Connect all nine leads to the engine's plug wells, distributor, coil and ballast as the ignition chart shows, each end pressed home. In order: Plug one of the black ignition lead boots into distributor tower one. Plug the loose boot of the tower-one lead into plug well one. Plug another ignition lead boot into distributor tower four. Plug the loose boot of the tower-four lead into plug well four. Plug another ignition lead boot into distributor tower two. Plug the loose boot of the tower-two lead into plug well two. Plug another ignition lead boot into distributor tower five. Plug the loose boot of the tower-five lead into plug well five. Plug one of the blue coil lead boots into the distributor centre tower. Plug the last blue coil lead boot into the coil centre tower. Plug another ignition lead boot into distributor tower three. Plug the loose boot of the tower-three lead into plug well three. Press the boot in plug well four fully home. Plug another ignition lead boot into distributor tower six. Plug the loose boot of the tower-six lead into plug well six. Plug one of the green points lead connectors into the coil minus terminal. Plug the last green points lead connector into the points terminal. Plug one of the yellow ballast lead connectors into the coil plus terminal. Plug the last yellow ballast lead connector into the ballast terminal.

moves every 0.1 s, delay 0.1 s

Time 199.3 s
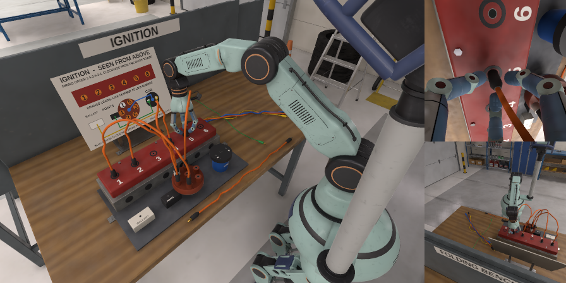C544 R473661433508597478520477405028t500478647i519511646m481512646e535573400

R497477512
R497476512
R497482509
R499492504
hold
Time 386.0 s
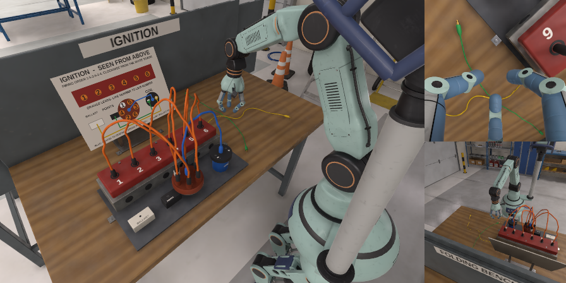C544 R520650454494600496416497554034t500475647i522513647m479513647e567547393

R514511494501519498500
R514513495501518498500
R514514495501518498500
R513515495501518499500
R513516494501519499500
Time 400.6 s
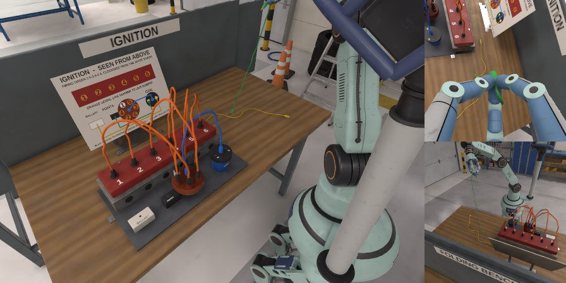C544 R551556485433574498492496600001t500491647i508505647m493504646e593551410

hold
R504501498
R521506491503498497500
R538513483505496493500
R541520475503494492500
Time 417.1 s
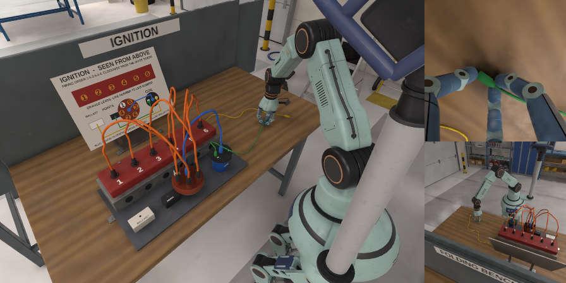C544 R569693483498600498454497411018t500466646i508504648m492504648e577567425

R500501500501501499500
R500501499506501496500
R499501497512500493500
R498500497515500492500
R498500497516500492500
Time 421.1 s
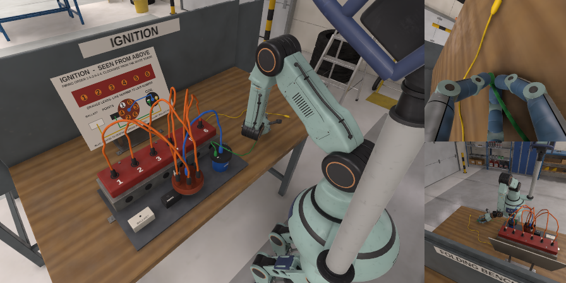C544 R568692482541547578478588458004t500487648i508504647m492505647e549577418

Rt500509497i499501500
Rt500510495i498500499m503496497
Rt500510495m503495497
Rt500508495i498497499m504493497
hold
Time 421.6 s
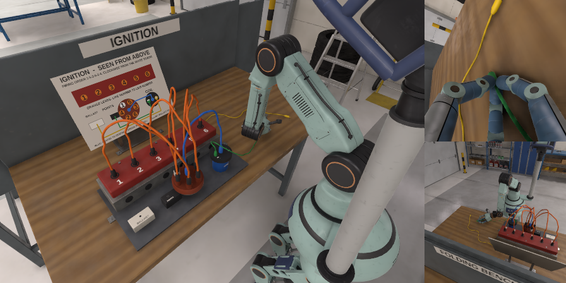C544 R568692482541547578478588458002t500491647i507506647m492506647e549577418

R500499500
R500498500
R500496500
R500495500
R500492500
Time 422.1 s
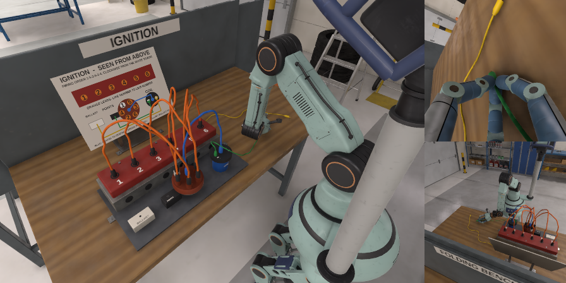C544 R568691482541547578478588458002t500491646i507505647m492505647e549576418

R500489500
R500486500
R500487500
R500492500
hold
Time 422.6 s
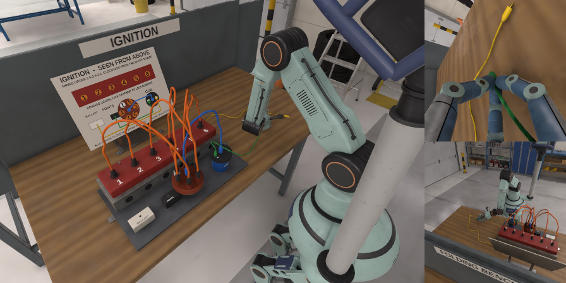C544 R568685482541547578478588458002t500491646i507505647m492505647e551571415

hold
R500492500t500499500i498498499m501499499
R499481500t500505497i492494495m508495495
R497470498502503502500
R495461495504505504500m508495496
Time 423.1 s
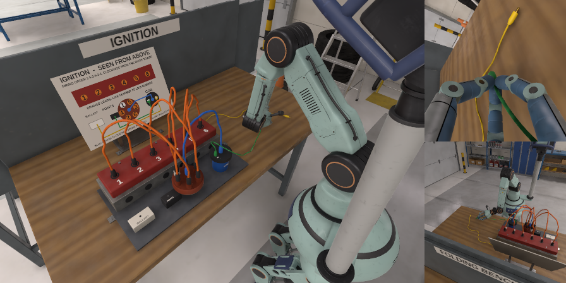C544 R568679482541547578477588458002t500490646i507504647m492505647e553567413

R492457489506509506500
R490458483508512509500
R489463480508513511500
R490468478508513511500
R490471476507514511500
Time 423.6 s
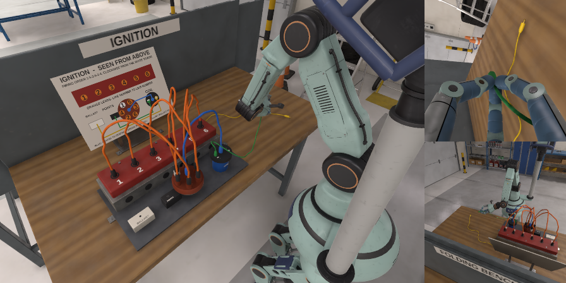C544 R563657473548545575457587476001t500490646i507504647m493505647e558553397

R489473474507514512500
R489475472506514512500
R489476471506514512500
R488476471505514512500
R488476470505514513500
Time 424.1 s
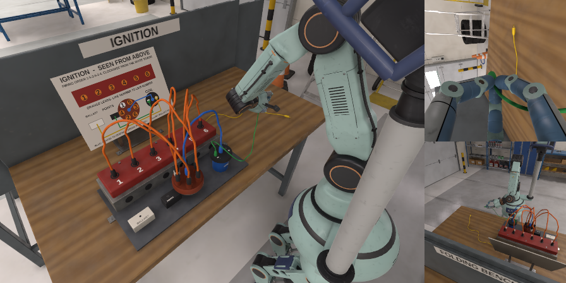C544 R557642456556549567433574502001t500490646i507504647m493505647e564543381

R487476469505514513500
R486476469505514512500
R485474469505514512500
R484472469505514512500
R484471469505515513500
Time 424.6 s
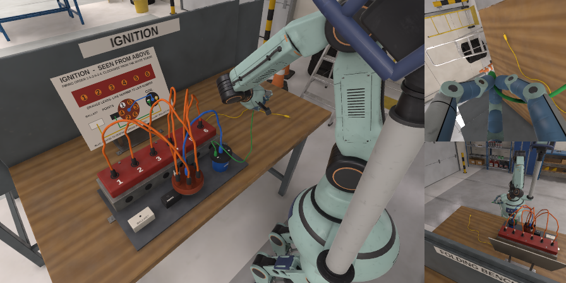C544 R550630440559556559421557524001t500490646i507504647m493505647e571539373

R484471469505515512500
R483472468505514512500
R484474468505514512500
R484478467504515512500
R485483467504515512500
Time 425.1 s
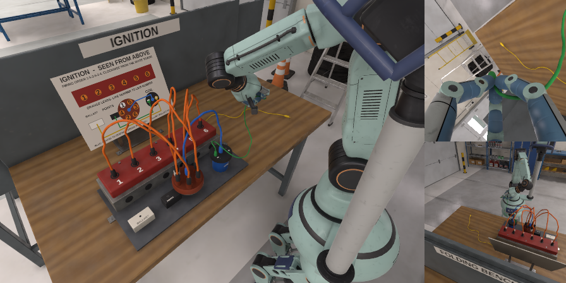C544 R541615422558565549420534549001t500490646i507504647m493505647e578536367

R485489468504515512500
R486495470502514511500
R491498481501509507500
R496500494
hold
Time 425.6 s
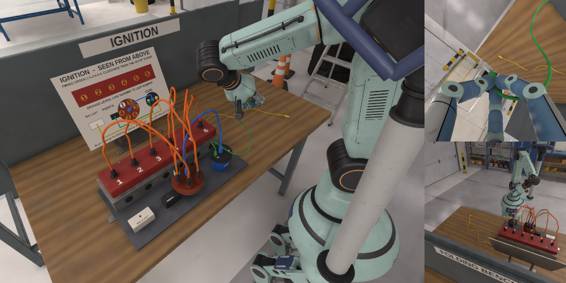C544 R535611408555573541428518567001t500490646i507504647m493505647e580536365

hold
hold
hold
hold
R493504486501507505500
R485508472502513510500
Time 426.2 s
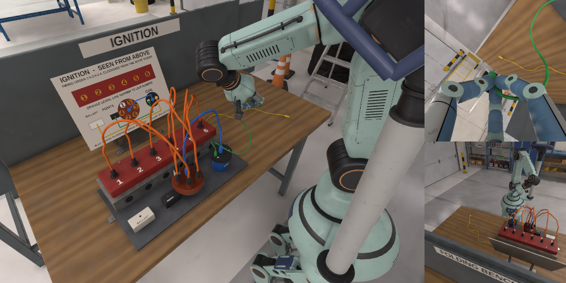C544 R535611408555573540429517568001t500490646i507504647m493505647e579536365

R481512467502515512500
R480515466502515512500
R479518464502515512500
R479520463502515512500
R478521463502515513500
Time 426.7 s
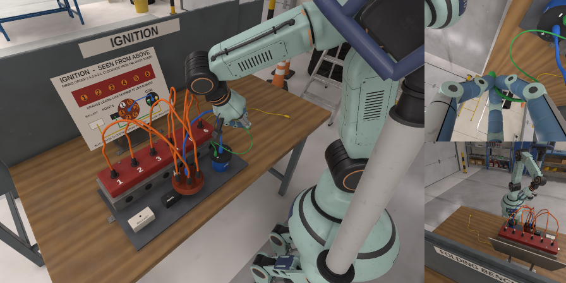C544 R524619389548583529448500585001t500490646i507504647m493505647e575537365

R477522463502516512500
R476521465502516512500
R475521468503516512500
R473520472503516511500
R472519476502516511500
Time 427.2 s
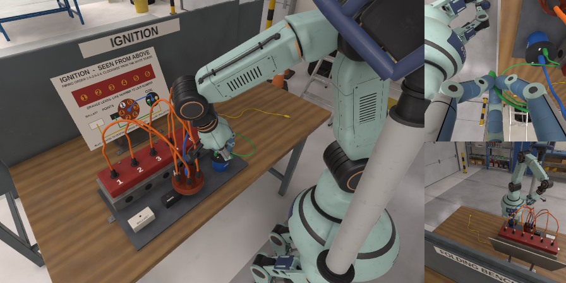C544 R509632369536591522480485597001t500490646i507504647m493505647e565540362

R471518481502516511500
R470516485503516511500
R468515490503516511500
R467515494503516511500
R465516497503516511500
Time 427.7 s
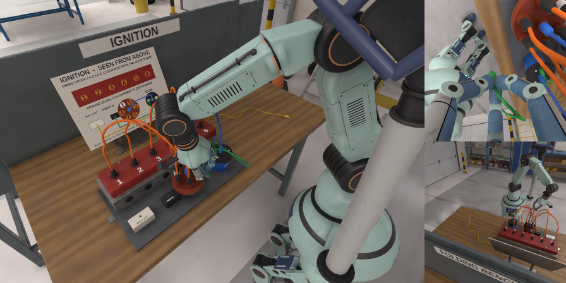C544 R493640361525595518510479597001t500490646i507504647m493505647e556543360

R464516500503516511500
R464517504503516511500
R464518507503515511500
R463520509503515511500
R463523510502515511500
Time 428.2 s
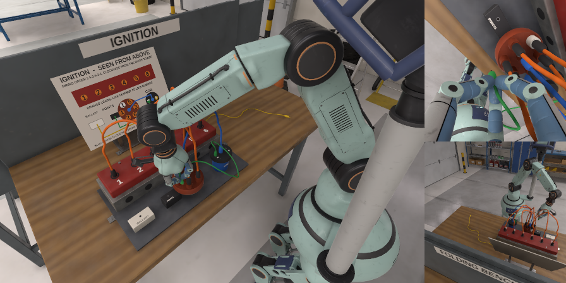C544 R474650363512598518542478588001t500490646i507504647m493505647e545550359

R469532511502513510500
R476539511502510508500
R487537507501506505500
R496530504
R500517502
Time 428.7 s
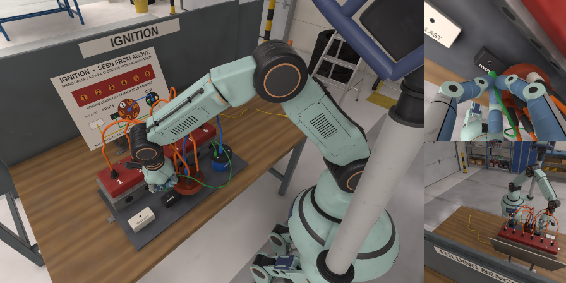C544 R461668367503598520560482578001t500490646i507504647m493505647e533560360

R500506501
hold
hold
hold
hold
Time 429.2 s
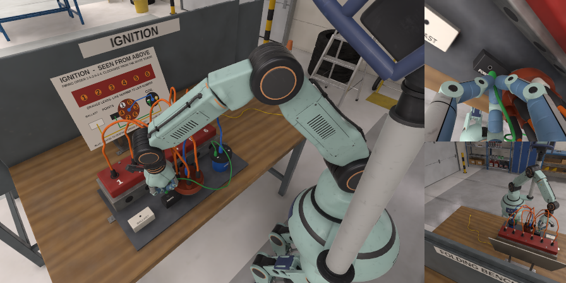C544 R461670368503598520560483578001t500490646i507504647m493505647e531561360

hold
R500505501498500499500
R500510502496500498500
R500509502
R500505501
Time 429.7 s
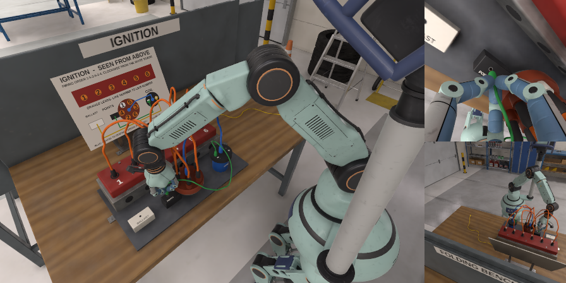C544 R461673368505599516560484579001t500490646i507504647m493505647e530563361

R501504500
R501505500
R500504500
R500503500
R500503500
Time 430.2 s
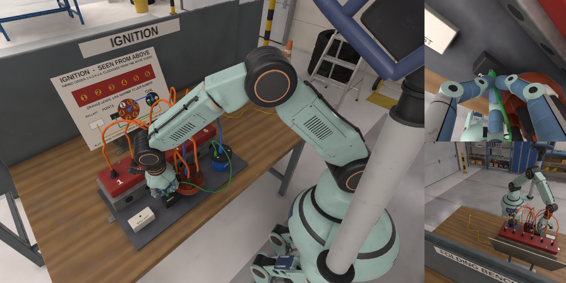C544 R461675368504599516560484579001t500490646i507504647m493505647e529564362

hold
hold
R500504500
R500506500
R500508500
R500509500
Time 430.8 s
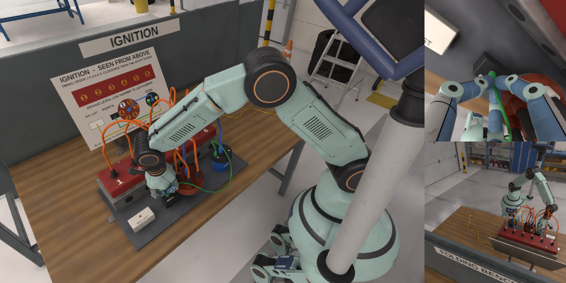C544 R461676368504599516560485579001t500490646i507504647m493505647e529564361

R501510500t500506497i491495495m508495495
R501510500t500507497i490494494m509494494
R500508500t500508497i489493494m510493494
Rt500509496i488492493m511492493
Ri487492492m512492492
